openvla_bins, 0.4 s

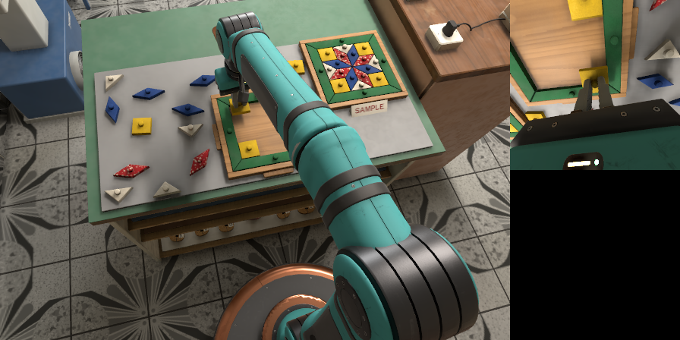R -41 -181 900, -5 41 91, -94 28 -17, 12. Base. Camera 815, 5 -41 -91

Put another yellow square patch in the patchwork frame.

127 131 132 128 128 128 1 128 128 128
